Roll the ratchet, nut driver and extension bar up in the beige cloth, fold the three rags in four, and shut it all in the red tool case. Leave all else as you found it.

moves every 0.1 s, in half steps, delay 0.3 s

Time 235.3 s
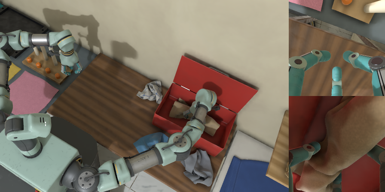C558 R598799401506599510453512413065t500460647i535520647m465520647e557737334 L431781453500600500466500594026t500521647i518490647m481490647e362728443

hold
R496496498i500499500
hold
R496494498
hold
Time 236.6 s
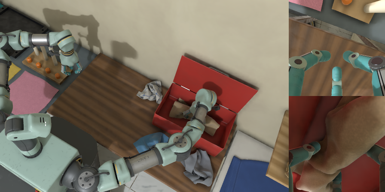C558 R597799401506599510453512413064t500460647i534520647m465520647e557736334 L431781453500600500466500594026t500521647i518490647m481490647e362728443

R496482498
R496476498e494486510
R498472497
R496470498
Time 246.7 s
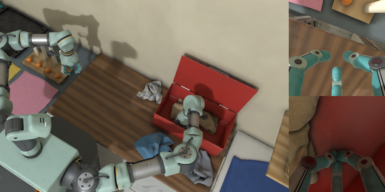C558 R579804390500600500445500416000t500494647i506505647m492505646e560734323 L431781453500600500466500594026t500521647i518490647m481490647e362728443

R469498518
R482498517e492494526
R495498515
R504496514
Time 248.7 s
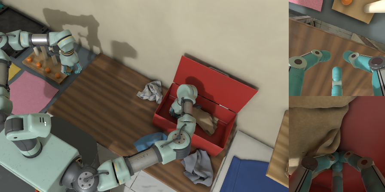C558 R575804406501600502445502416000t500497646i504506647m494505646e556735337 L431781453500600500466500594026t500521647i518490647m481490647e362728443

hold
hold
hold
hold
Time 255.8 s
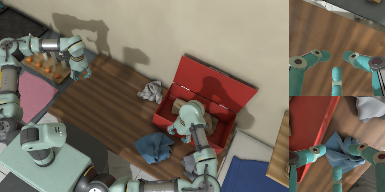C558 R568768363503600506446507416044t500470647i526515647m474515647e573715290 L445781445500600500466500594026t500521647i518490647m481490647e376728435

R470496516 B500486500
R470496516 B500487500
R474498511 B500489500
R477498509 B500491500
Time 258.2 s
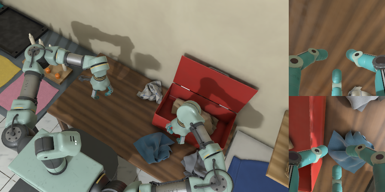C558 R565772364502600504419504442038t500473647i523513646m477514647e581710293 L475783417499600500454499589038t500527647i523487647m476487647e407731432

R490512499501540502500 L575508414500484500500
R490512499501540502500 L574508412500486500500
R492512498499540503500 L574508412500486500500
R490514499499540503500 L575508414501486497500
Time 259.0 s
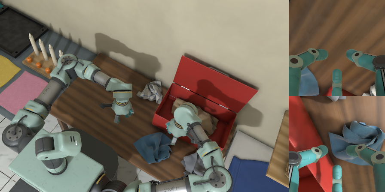C558 R563778364501600502401501486038t500473647i523513646m477514647e580709295 L502787388499600500439499579038t500527647i523487647m476487647e442736423

R493558511501512502500 L564540436501496497500
R493560511 L557542447
R492548510500502500500 L542534461
R493532509 L529522474
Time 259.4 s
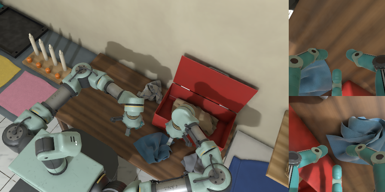C558 R562786365501600502400501500038t500473647i523513646m477514647e581713298 L515792375500600500435500576038t500527647i523487647m476487647e457740414

R496516505 L512510486500500500500
hold
hold
L497498499
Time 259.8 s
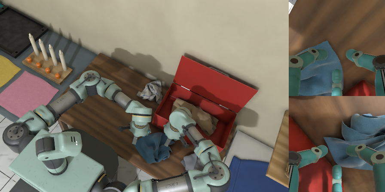C558 R561793367501600501400501501038t500473647i523513646m477514647e582716301 L521797369500600500435500576038t500527647i523487647m476487647e463743408

hold
hold
hold
L497496502
L495496503
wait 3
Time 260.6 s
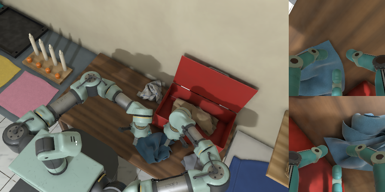C558 R561794367501600501400501501038t500473647i523513646m477514647e582717301 L521797369500600500435500576038t500527647i523487647m476487647e463743408

R497500499 L497500499
R497504499 L497502499
R497512499 L497508499
R497518499 L497512499
R496526500 L497518499
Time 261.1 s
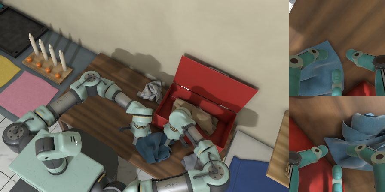C558 R561794367501600502400501501038t500473647i523513646m477514647e582717301 L521797370500600500435500576038t500527647i523487647m476487647e463744409

R496530500 L497520499
R496532500 L497522499
R497532499 L497522499
R497528499 L497522499
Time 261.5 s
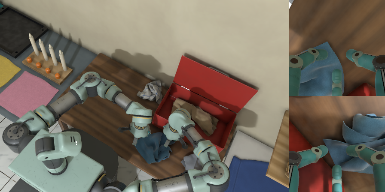C558 R561798367501600501400501501038t500473647i523513646m477514647e582719302 L521800370500600500435500576038t500527647i523487647m476487647e463746409

R497526499 L497518499
R497518499 L497512499
R497512499 L497506499
L497502499
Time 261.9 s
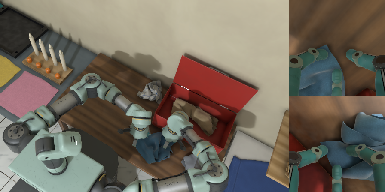C558 R561804367501600501400501501038t500473647i523513646m477514647e583723303 L521804370500600500435500576038t500527647i523487647m476487647e463749409

hold
hold
Rt500505500i497499501m504498500 L499502498t500495500i497502500m503502500
Rt500506500i496498501 Lt500494500i496502500m504502500
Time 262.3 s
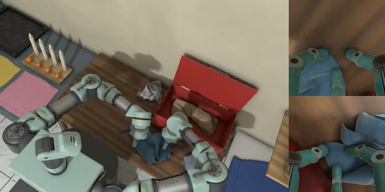C558 R561805367501600502400501501037t500473647i523513646m477513647e583723304 L521805369500600500435500576037t500527647i523487646m476487646e463749409

Rt500506500m504498500 Lt500494500
Rt500506500i496498500m504497500 Lt500494500i496502501m504502501
Rt500506500i496498500m504497500 Lt500495500
Rt500505500i496498500m504497500 Lt500494500i496502501m504502501
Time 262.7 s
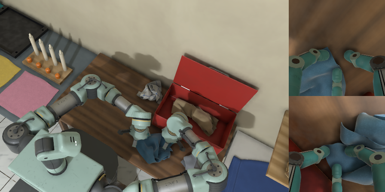C558 R561805367501600501400501501029t500479647i520511647m480512647e583723304 L521806369500600500435500576029t500521647i520489646m479489646e463749408

Rt500505500i496498500m504498500 Lt500494500i495502500m505502500
R497502499t500505500i496498500m504498500 Lt500494500i495503500m505502500
Rt500505500i496498500m504498500 Lt500494500i495503500m505502500
Rt500505500i497498500m504498500 L497502499t500494500i496502500m504502500
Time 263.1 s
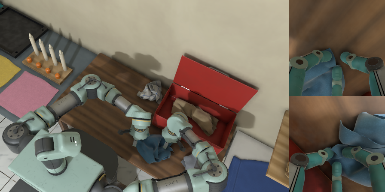C558 R561805367501600502400501501018t500486647i515509646m484509647e583723304 L521805369500600500435500576018t500514647i516491647m484491647e463749408

Rt500505500i497498500m504498500 Lt500494500i496502500m504503500
Rt500504500i497498500m504498500 Lt500494499i496502500m504503500
Rt500505500i496497500m504497500 Lt500494499i496502500
Rt500501500m505497500 Lt500494500i495502500m500501500
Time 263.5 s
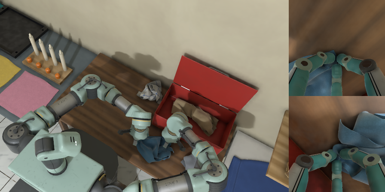C558 R561805367501600502400501501007t500492647i512507646m488507647e583723304 L521805369500600500435500576005t500507647i510494646m489493646e463749408

Rt500500499i495496499m501499499 Li495503500
Rt500507497i494496497m507496496 Li494503499m500500499
Rt500517491i483489488m518490488 Li493504499
Rt500525485i474484479m528484479 Lt500497498
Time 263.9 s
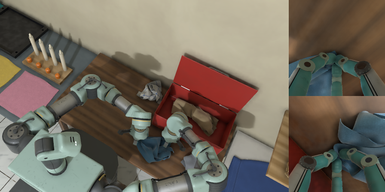C558 R561805367501600502400501501006t500492648i510507648m489506648e583723304 L521805369500600500435500576001t500503648i508495648m489494647e463749408

Rt500526482i471481475m531482474
Rm531482475 Lt500487492i485509490m512507494
Ri471482476 Lt500478486i474515480m522513485
Lt500472480i467519470m528516477
Li467519471m526514479
hold
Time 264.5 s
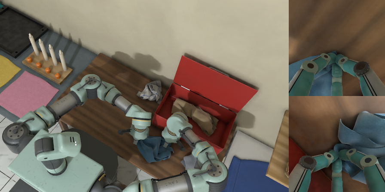C558 R561805367501600502400501501003t500494647i509507647m490506647e583723304 L521805369500600500435500576000t500503648i507496648m491495645e463749408

L500504500
hold
L501504497
L501504497
hold
L501504497i468519472
L501504497
hold
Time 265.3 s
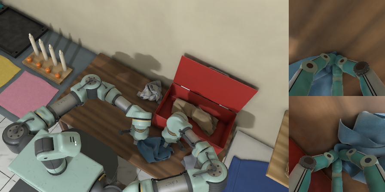C558 R561805367501600502400501501003t500494647i509507647m490506647e583723304 L521805369500600500435500576000t500503648i507496648m493497644e464749408

L501504497
L501504495
hold
hold
L500504496
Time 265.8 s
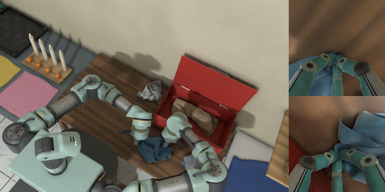C558 R561805367501600502400501501003t500494647i509507647m490506647e583723304 L522805369500600500435500576000t500503648i507496648m493497644e464749408

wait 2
R496500498 L499500498
R496496498 L499496498
R496488498 L496488498
R495480496 L496480498
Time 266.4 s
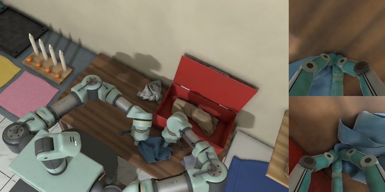C558 R561805367501600502400501501003t500494647i509507647m491506647e583723304 L522805368500600500435500576000t500503648i507496648m493497644e464749407

R494468494 L494470497
R493462492 L492464498
R494460494 L492462498
R494462494 L493462500
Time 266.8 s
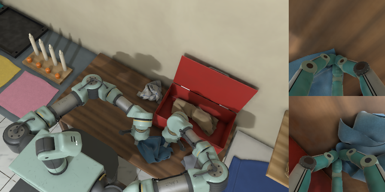C558 R561803367501600502400501501003t500494647i509507647m491506647e583722303 L522803368500600500435500576000t500502648i506495648m493497644e464747408

R495464496 L495464499
R495468496 L495468499
R496476498 L495476499
R496482498 L496484500
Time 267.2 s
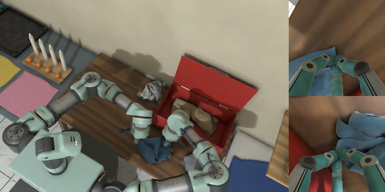C558 R560797366501600502400501501003t500494647i509507647m491506647e582719301 L521797368500600500435500576000t500502648i506495648m493497644e464743408

hold
hold
L497496499
hold
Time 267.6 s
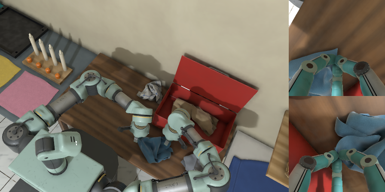C558 R560794365501600502400501501003t500494647i509507647m491506647e582717300 L521794368500600500435500576000t500502648i506495648m493497644e464741408

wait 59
Lm525513480
hold
hold
hold
hold
hold
hold
hold
hold
hold
hold
hold
hold
hold
hold
hold
hold
hold
hold
hold
hold
hold
hold
hold
hold
hold
hold
hold
hold
R496492500 L496494500
R496488500 L494488501502502499500
R493478500502498499500 L493478504502506499500
R493470500503498498500 L491470505503510498500
R490460499503498498500 L489460509503512498500
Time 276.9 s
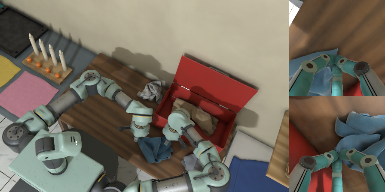C558 R560793365501600501400501501003t500494647i509507647m491506647e582717300 L521793368500600500435500576000t500502648i506495648m493497644e464740408

R488452500503498498500 L487452510505514497500e490468506
R488442500505498497500 L485442514505516497500e489458504
R486436499505498497500e488462491 L483438515506520499500e485454506
R484434500505498497500 L481434516508520498500
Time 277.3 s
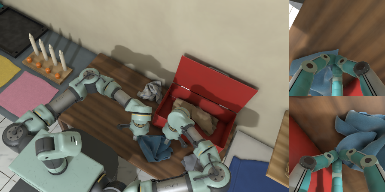C558 R559788366502600503400502500003t500494647i509507647m491506647e581714299 L520788369501600502439499579000t500502648i506495648m493497644e462735409

R484432500504498495500 L481434516508522498500
R481438504504496495500 L479436519508522498500
R479440508504496495500 L477440523506524499500
R475444513505496497500 L474444527506524499500
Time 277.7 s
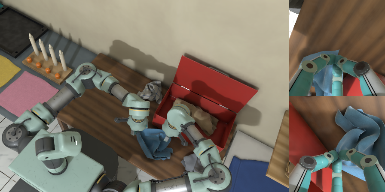C558 R557777366504600507400504499003t500494647i509507647m491506647e579707297 L517776373503600506450496587000t500502648i506495648m493497644e459726410

R470446516505496497500 L472448531509526499500
R466450520507496496500 L468452535509528499500
R461454521507496496500 L464454538510530501500
R459456524507496496500 L463456540508530502500
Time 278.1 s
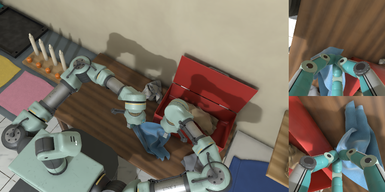C558 R554768367506599509400506497003t500494647i509507647m491506647e576701297 L514768376505599509461493592000t500502648i506495648m493497644e454718412

R457458525507496496500 L462458541508532502500
R458460527506496494500 L463460543508532502500
R458460527506494494500 L460460542510532501500
R458460527504494495500 L462460541510532501500
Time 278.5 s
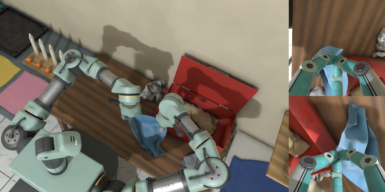C558 R547761372508599513401508494003t500494647i509507647m491506647e572696301 L508760383507599514478488597000t500502648i506495648m493497644e446710414

R457460525505494497500 L462460541510532501500
R458458527507496496500 L462460541508532502500
R458458527507496496500 L461460544508530502500
R459462529507496496500 L462462546510530501500
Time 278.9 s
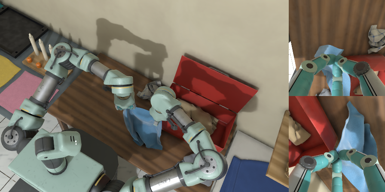C558 R541754376510598517401512492003t500494647i509507647m491506647e568690306 L502754391509598518498483598000t500502648i506495648m493497644e436704416

R459466533505496497500 L463466547510528501500
R461470537505496497500 L464470549508526502500
R462476541504496495500 L465474551508522502500
R465480546504498495500e464484545 L467480554508518502500
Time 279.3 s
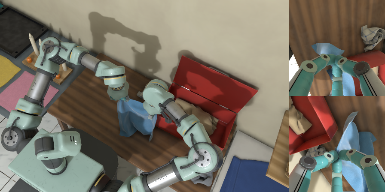C558 R534748382512597521402514490003t500494647i509507647m490506647e563686310 L496747399512597521516477596000t500502648i506495648m493497644e426700418

R467484550505498497500e463486547 L469484558507516500500
R469486553505498497500e466492548 L470486560507514500500
R469488553505498497500 L470488560507514500500
R468490556505498497500 L470490560505512501500
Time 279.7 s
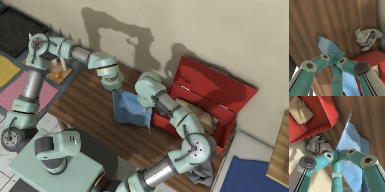C558 R528744389514596523402517488003t500494647i509507647m490506647e557682317 L490744408513596524529473592000t500502648i506495648m493497644e417698419

R470490555505498497500 L471490561505512501500
R470490555505498497500 L473488560505512501500
R469490553505498497500 L472490558508514502500
R470490551 L473488556507512500500
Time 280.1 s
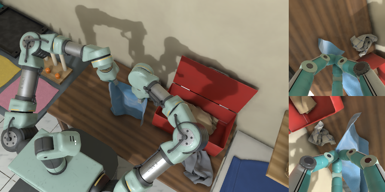C558 R523742399515595526403519488003t500494647i509507647m490506647e551681326 L486742419515595526536470588000t500502648i506495648m493497644e409698420

R474490546503498498500 L474490550507512500500
R479490538503498498500 L479492543504510500500
R483492531 L484492532504508502500
R487494522 L490494522503504501500
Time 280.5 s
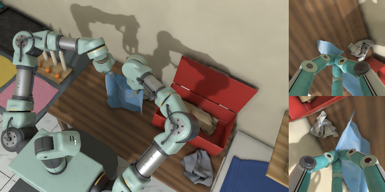C558 R518741409516595528403521487003t500494647i509507647m490506647e545682333 L481741429516595528543467584000t500502648i506495648m493497644e402699421

R492496514502500499500 L494494513503502501500
L497496506
hold
hold
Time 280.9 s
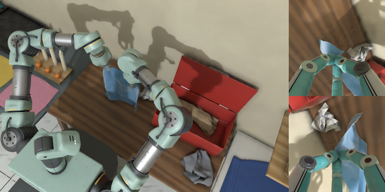C558 R515740414517594529403521487003t500494647i509507647m490506647e541682337 L478740436517594529547466581000t500502648i506495648m493497644e400699421

hold
hold
hold
L500498496
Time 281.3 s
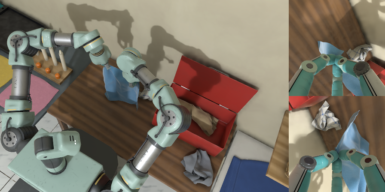C558 R514740415517594529403522487003t500494647i509507647m490506647e541682338 L478740436517594530547466581000t500502648i506495648m493497644e399699421

R502496496 L501498495
hold
hold
hold
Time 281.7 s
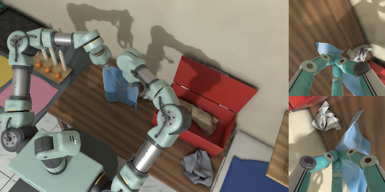C558 R514740415517594529403522487003t500494647i509507647m490506647e541682338 L478740436517594530547466581000t500502648i506495648m493497644e399699421

R500498496
hold
hold
hold
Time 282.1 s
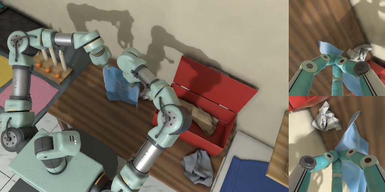C558 R515740415517594529403522487003t500494647i509507647m490506647e541682337 L478740436517594530547466581000t500502648i506495648m493497644e400699421

hold
hold
hold
hold
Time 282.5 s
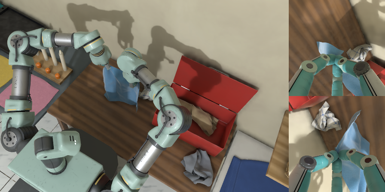C558 R515740415517594529403522487003t500494647i509507647m490506647e542682337 L478740436517594530547466581000t500502648i506495648m493497644e400699421

hold
hold
hold
hold
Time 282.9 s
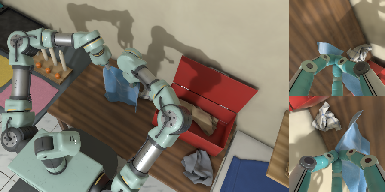C558 R515740415517594529403522487003t500494647i509507647m490506647e542682337 L478740436517594530547466581000t500502648i506495648m493497644e400699421

hold
hold
hold
hold
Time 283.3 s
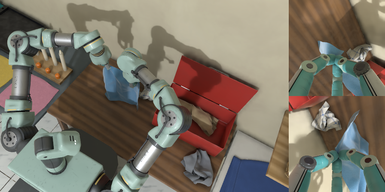C558 R515740415517594529403522487003t500494647i509507647m490506647e542682337 L478740436517594530547466581000t500502648i506495648m493497644e400699421

hold
hold
hold
hold
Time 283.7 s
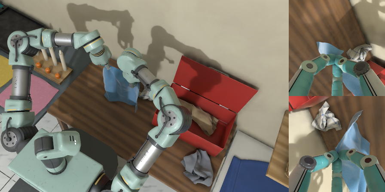C558 R515740415517594529403522487003t500494647i509507647m490506647e542682337 L478740436517594530547466581000t500502648i506495648m493497644e400699421

hold
hold
hold
hold
